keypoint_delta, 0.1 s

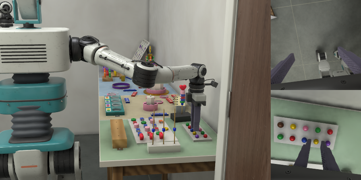R 269 510 1346, 0 100 0, 11 0 -99, 28. L -655 244 1643, 0 100 0, 99 0 13, 128. Base. Camera 556, 0 24 97, 100 0 0

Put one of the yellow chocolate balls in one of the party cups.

R500512499500499501500499501 B500500500
